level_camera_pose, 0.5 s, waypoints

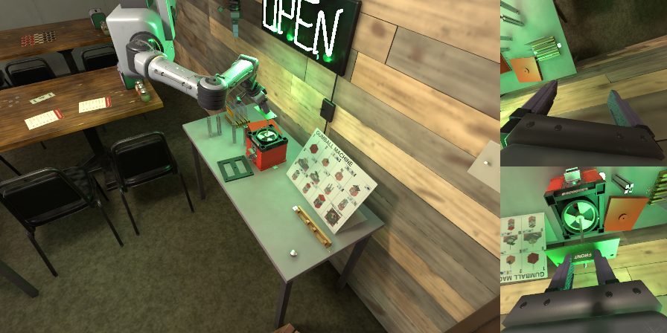R 69 790 1220, 40 89 22, -49 0 87, 39. L -89 642 1840, 0 100 0, -5 0 100, 94. Base. Camera 1854, 0 70 72, 100 0 0
R517697555540589522451500587039 L478661710500600500495500600094 B500500500

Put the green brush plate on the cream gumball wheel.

R517701555540589523451500587029
